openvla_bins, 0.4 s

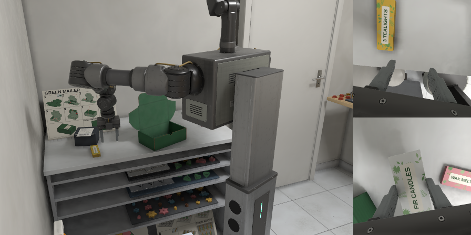R 84 -23 1915, -9 85 51, 88 -17 44, 54. L -343 110 1544, -3 90 44, 97 -8 24, 63. Base. Camera 728, -1 -94 -34

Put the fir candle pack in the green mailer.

119 130 56 128 112 122 113 69 131 157 142 112 124 145 128 128 128
